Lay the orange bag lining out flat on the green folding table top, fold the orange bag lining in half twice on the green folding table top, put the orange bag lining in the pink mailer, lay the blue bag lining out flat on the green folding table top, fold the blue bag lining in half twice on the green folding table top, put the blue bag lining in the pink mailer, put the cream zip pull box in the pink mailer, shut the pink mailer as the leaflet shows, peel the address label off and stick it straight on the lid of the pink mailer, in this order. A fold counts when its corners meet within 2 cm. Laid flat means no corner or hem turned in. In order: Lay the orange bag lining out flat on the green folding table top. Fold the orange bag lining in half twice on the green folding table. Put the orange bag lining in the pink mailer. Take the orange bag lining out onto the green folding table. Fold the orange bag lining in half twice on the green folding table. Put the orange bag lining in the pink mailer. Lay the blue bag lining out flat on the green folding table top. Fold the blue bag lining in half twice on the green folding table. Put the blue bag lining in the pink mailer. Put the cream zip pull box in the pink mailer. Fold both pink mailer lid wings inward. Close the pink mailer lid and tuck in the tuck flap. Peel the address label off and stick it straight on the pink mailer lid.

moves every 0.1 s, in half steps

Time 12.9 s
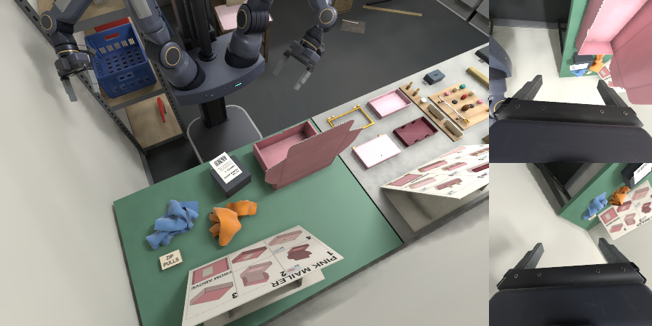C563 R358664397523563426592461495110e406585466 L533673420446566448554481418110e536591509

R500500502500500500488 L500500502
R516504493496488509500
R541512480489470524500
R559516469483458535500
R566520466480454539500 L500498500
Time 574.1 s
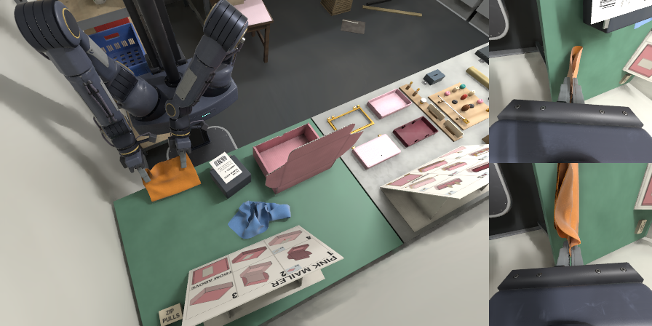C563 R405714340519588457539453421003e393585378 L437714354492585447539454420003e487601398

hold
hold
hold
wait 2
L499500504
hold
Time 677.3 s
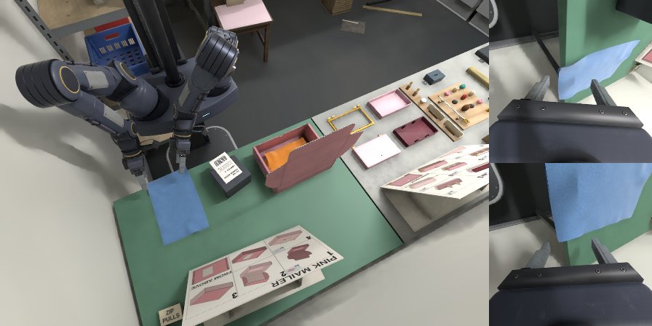C563 R396728343509586450539450422082e389602353 L429726359481576438537447424082e480615386

hold
R506518499498500498500 L505520497498500500500
R514536498496500497500 L510542489496500499500
R517544496496502497500 L512552486494500497500
R516538498496502497500 L512546488
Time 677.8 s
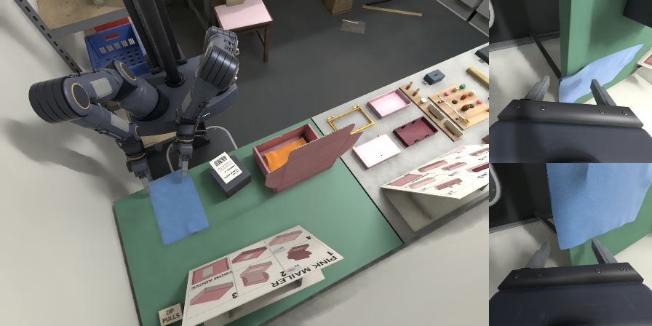C563 R399734342510585448538449423082e394611346 L431733357481575436536445425082e480622382

R510534501496500497500e511554465 L507536495
R504526503 L502524502
L497512508
R500504502 L496504514498500500500
R503500496498500500500 L499498508494500497500
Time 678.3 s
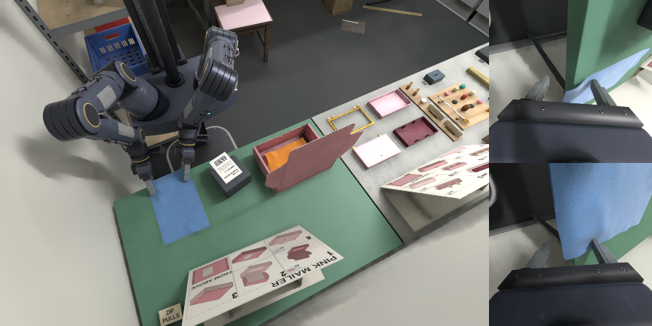C563 R400739342511583446537446424083e395619341 L431739357482574435536444426082e479629379

R505496491492500497500 L503494494490500497500
R509498479487500494500 L509494481487500494500
R512500475485500492500 L513498478485500492500
R508500485489500494500 L508500485489500494500
R505498497
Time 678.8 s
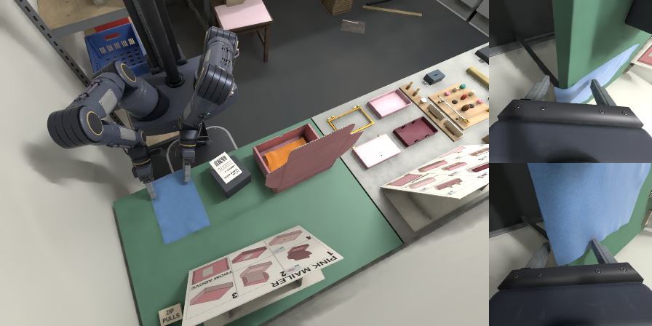C563 R402739337515577438534437430082e395624338 L433738353486568428533435432082e476631378

hold
hold
hold
hold
R500488500498500500500 L502490500
R502478498 L502480498498500500500
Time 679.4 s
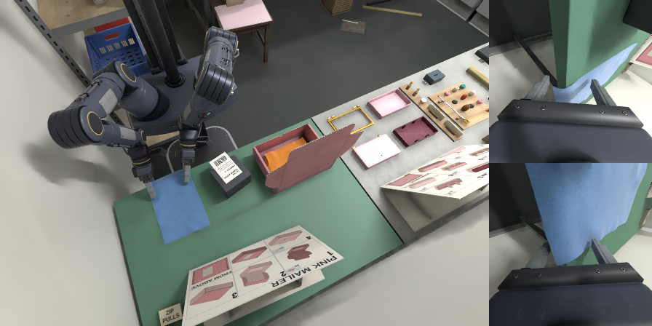C563 R402738337515577437534436430082e395624338 L433737353486567428533434432082e476631378

R502472498498500500500 L502474500
R502472498 L502474500496500499500
R500472500498500500500 L502474500
R500472502 L500474500
R500472502 L500476502
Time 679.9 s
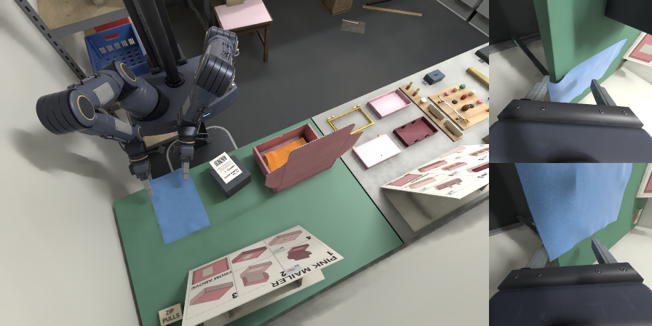C563 R402731336515576437533436431082e394615343 L433731352486566426533433433082e477625380

R500476502 L502478502
R502478502 L502478500
R502480500 L502480500
hold
L500496502
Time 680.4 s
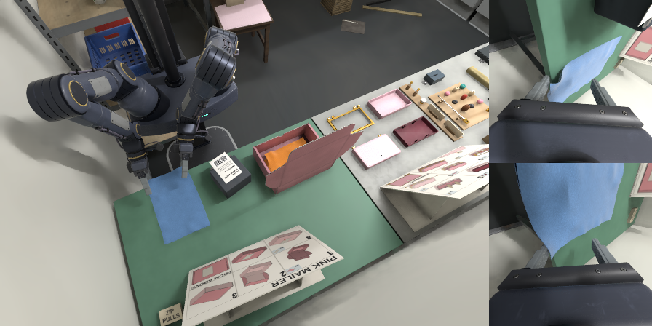C563 R402727336515576437533436431082e392609348 L433727352486566426533433433082e478621383

R500498502
hold
hold
R502498502500500502489 L502498502502500500490
R502500502500500502479 L502500502502500500479
R499502506502500500500 L499502504502500500500
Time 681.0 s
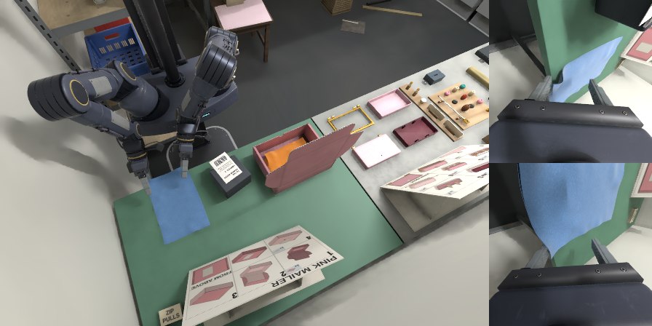C563 R402727336515576437534436431082e393608348 L433727353486567427533434433066e479620383

R497506508502500500468 L499506506502500500477
R497508510 L497508510
R497508510502500500477e498514490 L497508510502500502489
R496508512e498512490 L494510513
R496506512502500502490e499512492 L497508510502500500490
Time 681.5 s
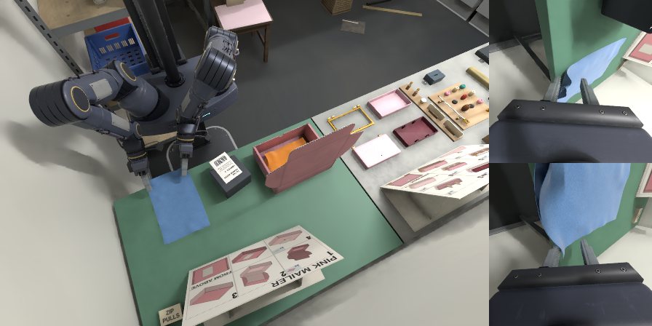C563 R401729338515577438534437430032e392611346 L432729354485568428533435432032e478622382

R496506512e503512492 L494510513
R497506510502500500489 L497508510502500500489
R497508510 L494510513504500503500
R494506511502500500491 L497506510502500502491
R494506511 L494510513504502503500e492506497
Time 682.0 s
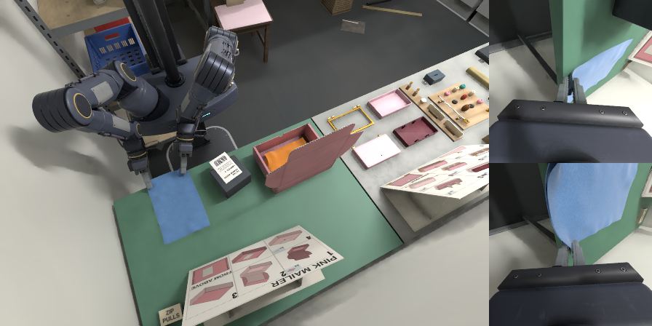C563 R400731340514578440535439429009e392614344 L431731356485569429534437430009e477624381

R496506512 L497508510502500500497e492504497
R496508512502500502500 L494510513504500501500e494506497
R497506510 L496508512504500501507e498508498
L497506508e500506498
R499500504 Le500504498
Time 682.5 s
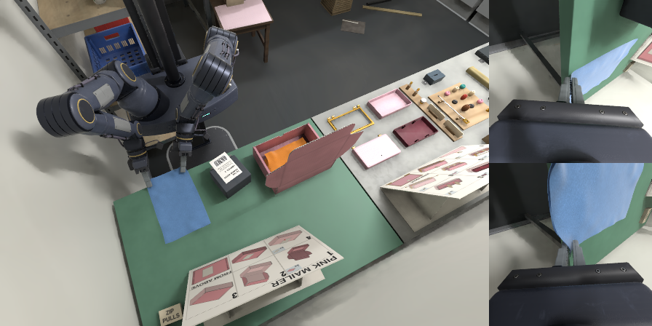C563 R399733342513579440535440428009e393617342 L430733358484570431534438429003e476625380

hold
R502500502500500500495 L502502502500500500495
hold
hold
R500498502
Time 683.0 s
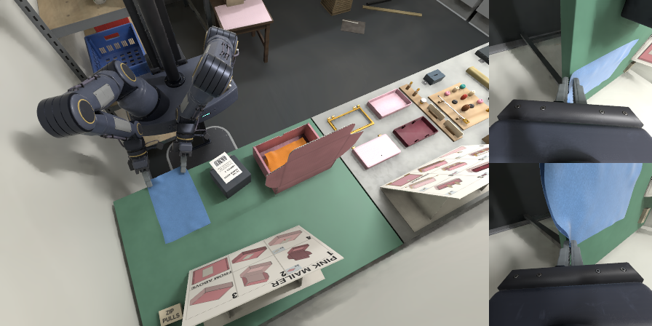C563 R400732342514579440535439429002e393617342 L431733358484570431534438429009e476625380

L500498502
hold
hold
hold
hold
hold
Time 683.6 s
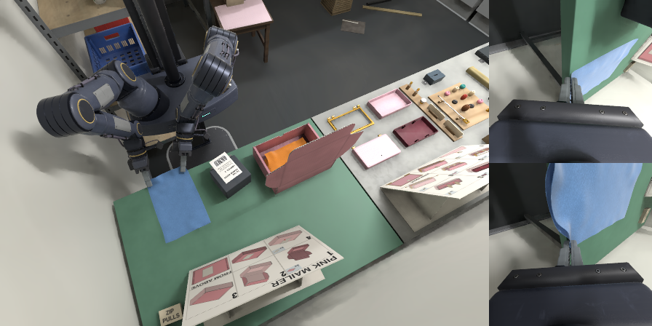C563 R399732342514579440535439429002e393617342 L430733358484570431534438429002e476625380

hold
hold
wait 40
R503478496505500497500 L505478493508494499500
R506454489509500491500 L510452487517488496500
R508434485512500490500 L510432485523484495500
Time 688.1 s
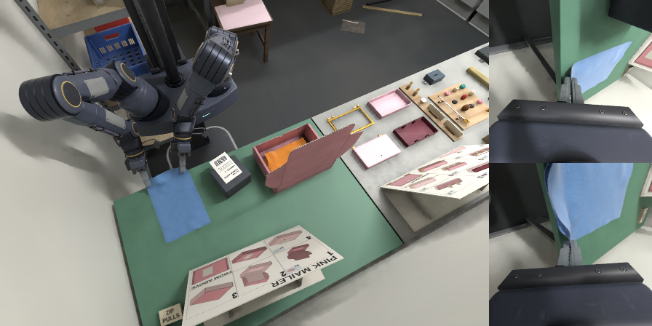C563 R400727340517581443533441426002e388608348 L432727356489576435537443427002e477618384

R506428487513498492500 L510430489523484497500
R506420487517498496500 L508422487522486499500
R503420492518498499500 L507422493522492501500
R504436499516498500500 L503438496518494503500
R502454500514498502500 L502454498512496502500
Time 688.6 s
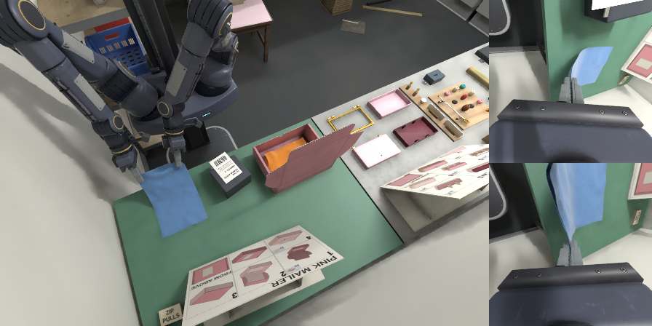C563 R401708338519587455533451419002e373584380 L433709354494586449544457421002e477596403

R502468500512498502500 L504468499510498501500
R504468501510498501500 L502470498508500501500
R502468500508498503500 L502470500508498501500
R502466502508498503500e541484551 L502468502508498501500
R502462502508500503500e546486556 L501464504510498501500
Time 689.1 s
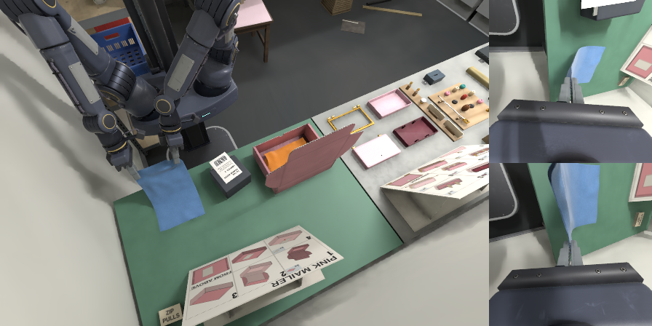C563 R401700337519591463535459416002e378579394 L433701353494590456545463419002e482592408

R502458502508500503500e544488555 L501460504510500501500
R500458502510500503500e539492550 L501462504510500503500
R497452504512498504500e539494552 L499456504510500503500
R494434511513498506500e548498570 L496438512512500504500
R491414519515498508500e554502583 L493416519515500506500
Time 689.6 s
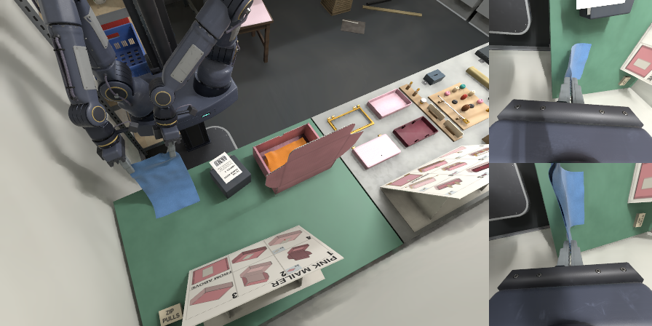C563 R401687338515595473538469413002e388577409 L433688354491593465546472416002e491591412

R488402528519498511500 L490406527517500507500
R482398536520498513500 L487404532517500509500
R479414543518500513500 L484420540515500506500
R476430549519500511500 L481434546513500506500
R474452553519502511500 L476454549510498503500
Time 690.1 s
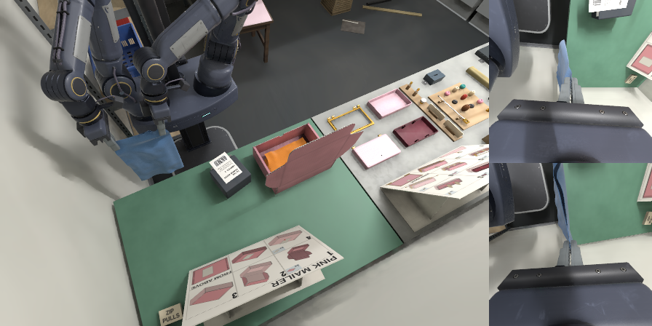C563 R396664349506599488541487410002e399579428 L429667364485596477547487413002e497588421

R472464552517502511500 L476466551508496503500e492484529
R482482536511500506500 L484482536
R491494517
hold
hold
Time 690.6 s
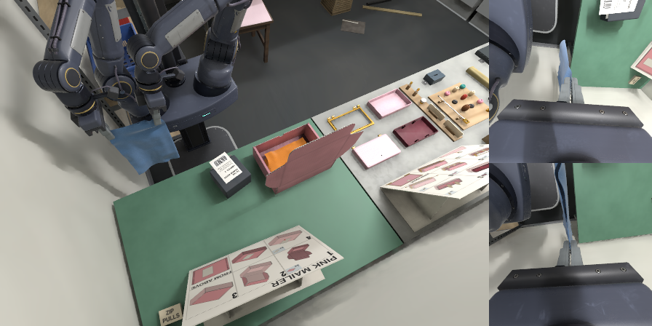C563 R393661354503600495541494409002e401581432 L426664369484597479549489413002e496586426

hold
hold
R497498504
L499500504
hold
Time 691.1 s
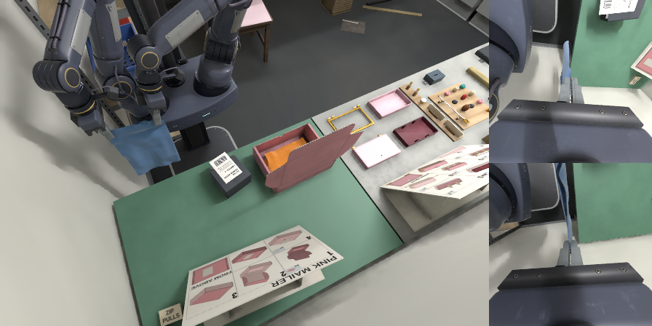C563 R393661354503600495541494409002e401581432 L426664369484597479549489413002e496586426

hold
hold
hold
hold
hold
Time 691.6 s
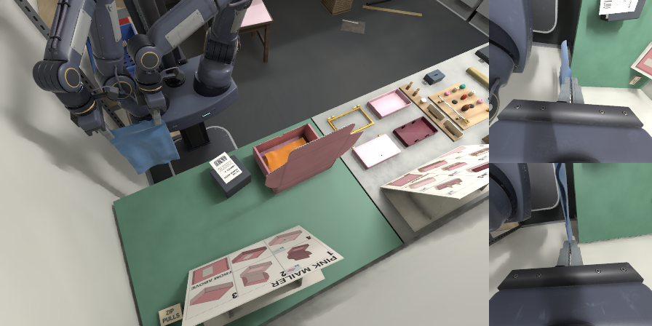C563 R393661355503600495541494409002e401581432 L426664369484597479549489413002e496586426

hold
hold
hold
hold
hold
